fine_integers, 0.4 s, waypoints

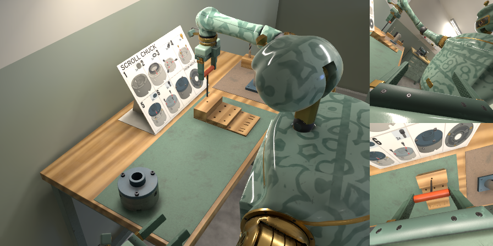R 463 -578 194, 0 -1 -100, -17 -99 1, 83. L 300 109 175, -41 -89 21, -75 46 47, 110. Base. Camera 51 568 897, 32 -72 -62, -92 -39 -2
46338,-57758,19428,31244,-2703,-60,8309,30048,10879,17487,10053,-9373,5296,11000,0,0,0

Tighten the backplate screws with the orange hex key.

46791,-42167,21746,31244,-2709,-90,7320,30039,10931,17483,10055,-9375,5297,11000,-2,-11,0
